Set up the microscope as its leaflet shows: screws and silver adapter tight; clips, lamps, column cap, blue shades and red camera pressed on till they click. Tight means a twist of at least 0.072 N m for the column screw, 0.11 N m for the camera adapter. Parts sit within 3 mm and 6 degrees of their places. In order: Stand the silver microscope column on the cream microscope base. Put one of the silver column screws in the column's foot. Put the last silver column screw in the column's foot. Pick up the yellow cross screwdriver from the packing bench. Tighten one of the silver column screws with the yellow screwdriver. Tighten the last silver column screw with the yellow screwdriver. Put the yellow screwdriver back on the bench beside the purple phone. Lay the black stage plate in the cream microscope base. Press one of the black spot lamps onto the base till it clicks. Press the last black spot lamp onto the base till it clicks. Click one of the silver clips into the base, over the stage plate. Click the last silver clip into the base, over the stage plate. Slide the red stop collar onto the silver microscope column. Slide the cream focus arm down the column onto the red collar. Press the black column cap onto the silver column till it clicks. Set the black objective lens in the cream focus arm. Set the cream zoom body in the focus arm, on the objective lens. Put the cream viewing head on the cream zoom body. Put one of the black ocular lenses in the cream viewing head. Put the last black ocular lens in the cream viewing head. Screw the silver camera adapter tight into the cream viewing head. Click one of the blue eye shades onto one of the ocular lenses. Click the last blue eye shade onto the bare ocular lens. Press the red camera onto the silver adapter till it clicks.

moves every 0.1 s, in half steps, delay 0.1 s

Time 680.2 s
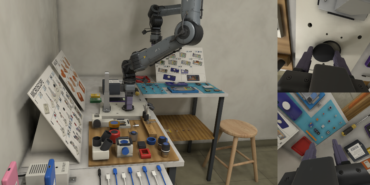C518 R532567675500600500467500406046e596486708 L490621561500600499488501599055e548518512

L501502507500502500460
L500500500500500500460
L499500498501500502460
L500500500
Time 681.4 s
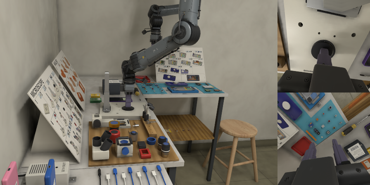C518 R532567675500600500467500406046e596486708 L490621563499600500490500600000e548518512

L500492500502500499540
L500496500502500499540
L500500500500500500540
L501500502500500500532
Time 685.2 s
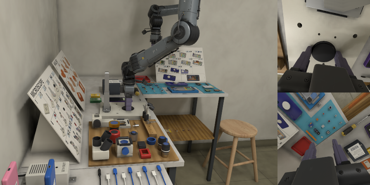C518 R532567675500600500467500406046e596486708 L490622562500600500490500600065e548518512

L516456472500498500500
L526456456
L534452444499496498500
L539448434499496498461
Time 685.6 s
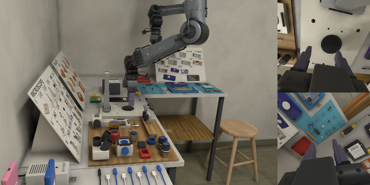C518 R532567675500600500467500406046e596486708 L496612554500600500489500599065e559516505

L541450430500496500500
L543454426500496500500
L543460426500496500500
L540466432500496500500e562470478
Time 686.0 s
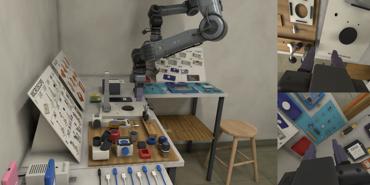C518 R532567675500600500467500406046e596486708 L505601538500600500486500599030e576510498

L533476445499496498500e548476486
L524484460499496498500e535482495
L512492480
hold
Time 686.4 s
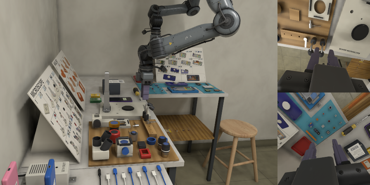C518 R532567675500600500467500406046e596486708 L510598529500600500483500599026e584506496

hold
hold
hold
L501522502500502500500
L501544502
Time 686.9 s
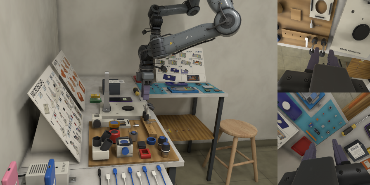C518 R532567675500600500467500406046e596486708 L510598529500600500484500599026e582506495

L499554498
L500556500
L500558500
L500558500
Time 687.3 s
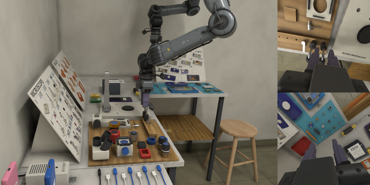C518 R532567675500600500467500406046e595486708 L510610530501600500484500599026e576508493

L500552500
L500544500
L500524500
L500506500
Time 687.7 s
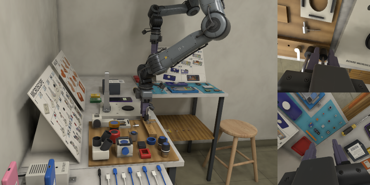C518 R532567675500600500467500406046e595486708 L510621529501600500484501599026e571510495

hold
L500500500500500500474
L500500500
hold
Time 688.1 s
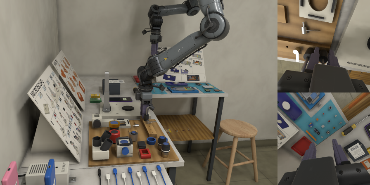C518 R532567675500600500467500406046e596486708 L510621529500600500484500599026e571510495

hold
hold
hold
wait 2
L498484501
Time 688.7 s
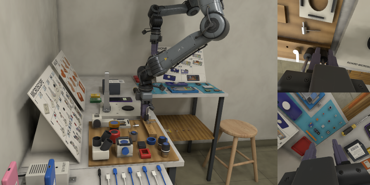C518 R532567675500600500467500406046e596486708 L511621529500600500484500599021e571510495

L498470504
L490474513
L477486529501502502500
L462490549
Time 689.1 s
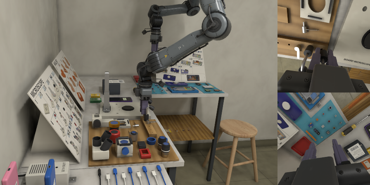C518 R532567675500600500467500406046e596486708 L508616533500600500485500599021e572510495

L451488563500502500500
L444490574
L442494578500504500500
L442498578
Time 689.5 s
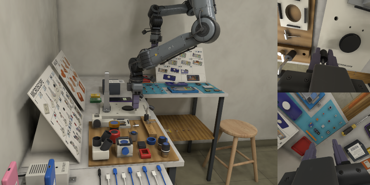C518 R532567675500600500467500406046e595486708 L496614548500600500487500599021e562515504

L439500578500502500500
L439502578500502500500
L441504576500504500500
L444508574
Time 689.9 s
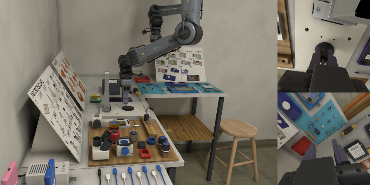C518 R532567675500600500467500406046e595486708 L483615565500600500489500599021e547519516

L447514569500502500500
L459514554
L472510538501502502500
L487504519
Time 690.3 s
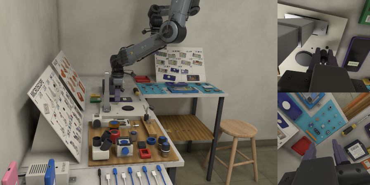C518 R532567675500600500467500406046e595486708 L474618577500600500490500600021e535518527

L495500507
hold
hold
hold
L502506499
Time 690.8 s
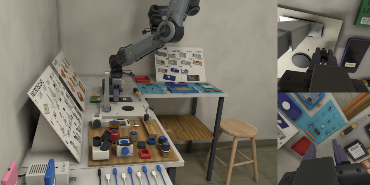C518 R532567675500600500467500406046e596486708 L473618578500600500491500600021e534518528

L502512499
L500512500
L497510500
L500506500
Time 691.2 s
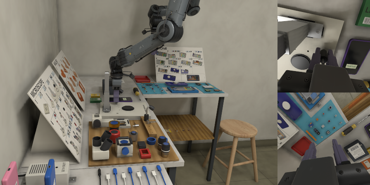C518 R532567675500600500467500406046e596486708 L473621577500600500491500600021e533518529

hold
hold
hold
L500508500500500497500
L499516498
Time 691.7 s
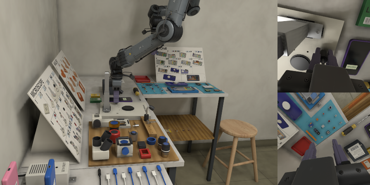C518 R532567675500600500467500406046e596486708 L473621577500600500491500600021e532518529

L500516500
L500514500
L500516500
L502520499
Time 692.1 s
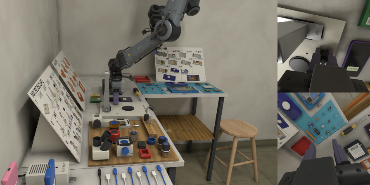C518 R532567675500600500467500406046e596486708 L473623577501600500491500600021e531517531

L502522499
hold
hold
L500510500e490500498
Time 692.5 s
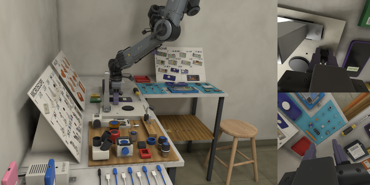C518 R532567675500600500467500406046e596486708 L473623577501600500491500600021e531517531

L500500500500500500500
L500498500
hold
hold
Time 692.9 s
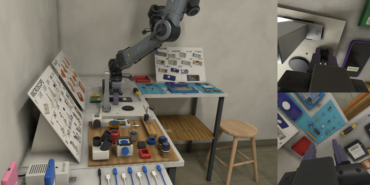C518 R532567675500600500467500406046e595487708 L473623577501600500491500600021e530518530

hold
L500498500499500498510
L500498500499500498504
hold
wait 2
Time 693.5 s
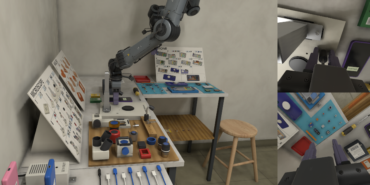C518 R532567675500600500467500406046e595486708 L473623577501600500491500600028e530517530

hold
hold
hold
L500476500
L500450500
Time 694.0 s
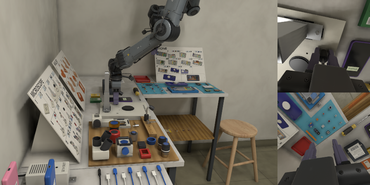C518 R532567675500600500467500406046e596486708 L473621578502600500491500600025e531518529

L500432497
L500424497500500500500
L500432497
L506448492
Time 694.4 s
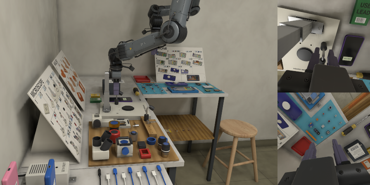C518 R532567675500600500467500406046e596486708 L473606577501600500491500600025e539519525

L517468476
L530486455500498500500
L544494433
L554496420500498500500
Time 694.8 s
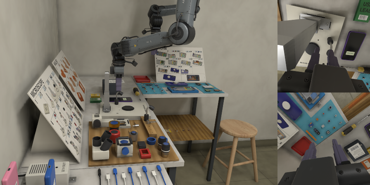C518 R532567675500600500467500406046e596486708 L479601568501600500490500599025e549519518

L557496415500496500500
L557494415
L557494415500498500500
L559496414500498500500e570474459
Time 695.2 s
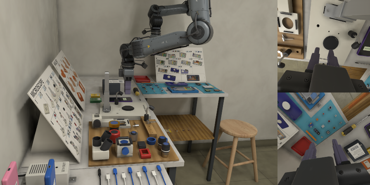C518 R532567675500600500467500406046e596486708 L492599549501600500488500599025e567516509

L557496415500496500500e568472463
L556494413e568470473
L556494416500498500500e567468481
L553494423498498501500e560468485
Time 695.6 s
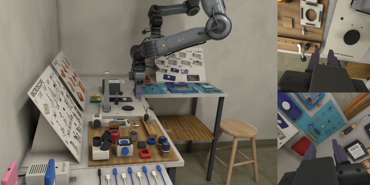C518 R532567675500600500467500406046e596486708 L505598531501600501486499599025e582509503

L542496437e545474489
L529498456500498500500e529482494
L514498476
hold
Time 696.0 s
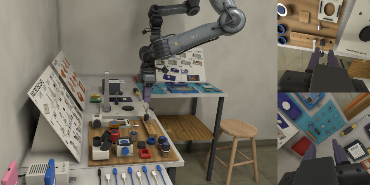C518 R532567675500600500467500406046e596486708 L512597520500600501485500599025e589505501

hold
hold
hold
L501524502
L500546503500498500500
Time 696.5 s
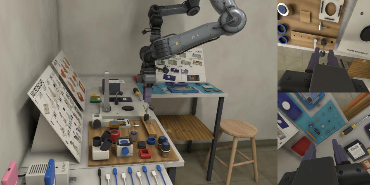C518 R532567675500600500467500406046e596486708 L512598520500600500484500599025e588505500

L500554500
L500556500
L500558500
L498556501
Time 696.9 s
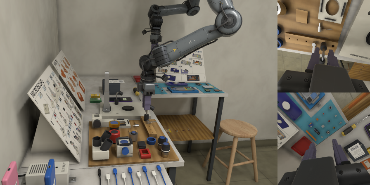C518 R532567675500600500467500406046e596486708 L512610521500600500484500599025e582507498

L500552500
L502544499
L502526499
hold
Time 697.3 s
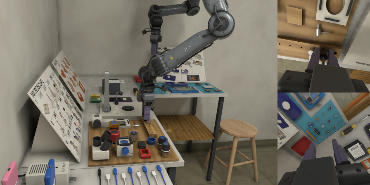C518 R532567675500600500467500406046e596486708 L512621520500600500484500599025e578509498

L500500500
L500500500500500500475
hold
hold
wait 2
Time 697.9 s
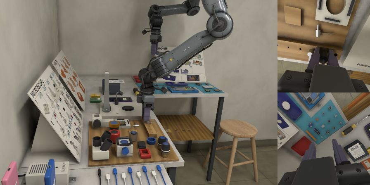C518 R532567675500600500467500406046e596486708 L512621521500600500484500599022e578509498

hold
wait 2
L498482501
L495468504
L482472512
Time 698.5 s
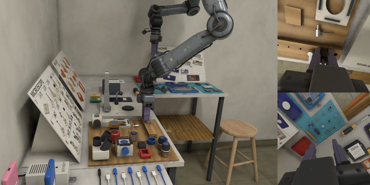C518 R532567675500600500467500406046e596486708 L512619521500600500484500599021e579508498

L463484525500502500500
L442490540500504500500
L428492551500504500500
L420494557500504500500
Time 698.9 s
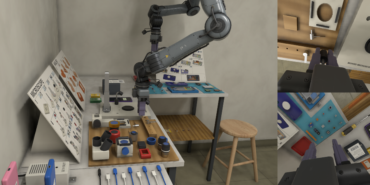C518 R532567675500600500467500406046e596486708 L502615527500600500485500599021e571513502

L416500558500506500500
L416508555
L422514553500504500500
L439514542
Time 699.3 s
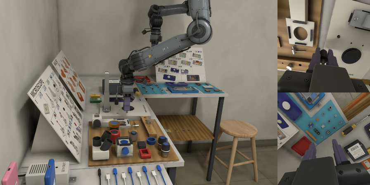C518 R532567675500600500467500406046e596486708 L484616539500600500489500599021e554518510

L457512530500502500500
L479508515
hold
hold
